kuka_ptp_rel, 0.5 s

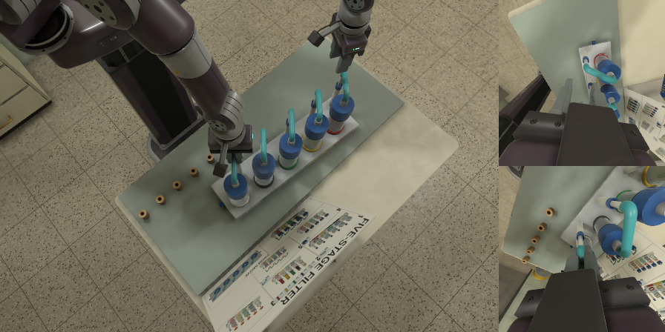R joints -22 48 31 82 -7 18 -109, 448 -44 1051, 4 -2 -100, 68 74 1, 13. L joints 16 40 27 88 0 25 46, 455 305 1108, 0 0 -100, 88 -47 0, 36. Torso joints 989. Base. Camera 716 -197 1854, -27 19 -95, 67 74 -4

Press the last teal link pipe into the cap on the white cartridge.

R: PTP_REL {A1 -0.02, A2 0.42, A3 0.05, A4 -0.35, A5 -0.38, A6 -0.12, A7 0.37}
R: GRIP(36.3)
L: PTP_REL {A1 -0.06, A2 0.13, A3 -0.04, A4 -0.15, A5 -0.05, A6 0.08, A7 0.10}
